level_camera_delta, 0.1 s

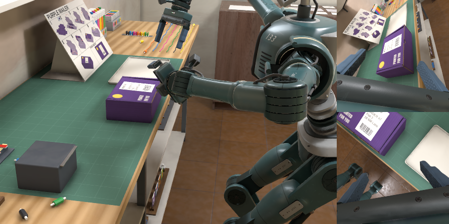R 10 423 1592, -31 91 -29, -67 1 74, 110. L -5 451 1235, -28 31 91, 59 80 -9, 110. Base. Camera 615, 1 41 91, 100 -3 0

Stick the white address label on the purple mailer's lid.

done
